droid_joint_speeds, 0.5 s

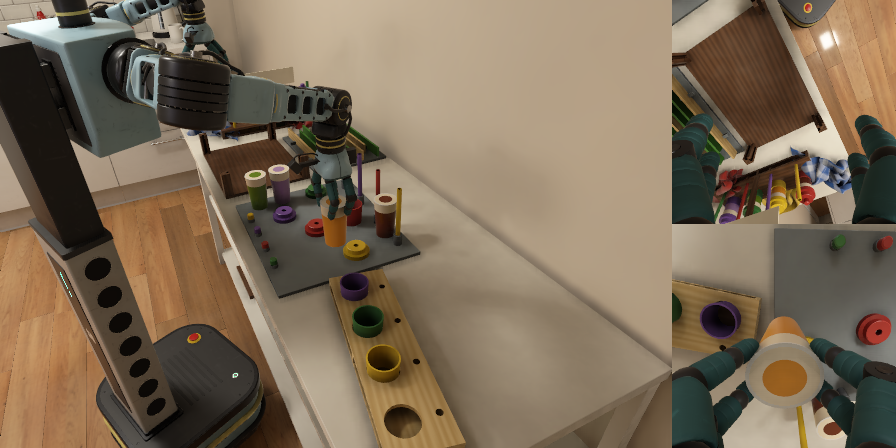R joints 64 113 -83 124 89 -70 -57, 285 -470 196, 0 1 -100, 38 92 1, 40, tips 19 -27 130, 19 29 131, -19 29 131, -19 -28 131. L joints 87 51 -71 111 -88 107 -172, 443 198 347, 4 3 -100, -62 78 0, 112, tips 19 66 131, 19 -66 131, -19 -66 131, -19 66 131. Torso joints 753. Base. Camera -314 -1065 707, 59 59 -55, 68 -73 -5

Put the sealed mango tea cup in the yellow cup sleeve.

[0.08, 0.19, -0.18, -0.59, 0.23, 0.04, -0.84, 0.78, 0.000, 0.000, 0.000, 0.000, 0.000, 0.000, 0.000, 0.000, 0.000, 0.000, 0.000, 0.000, 0.00, 0.00, 0.00, 0.00, 0.00, 0.00, 0.00, 0.00, 0.000, 0.000, 0.000, 0.000, 0.000, 0.000, 0.000, 0.000, 0.000, 0.000, 0.000, 0.000, 0.000, 0.000, 0.000, 0.000]
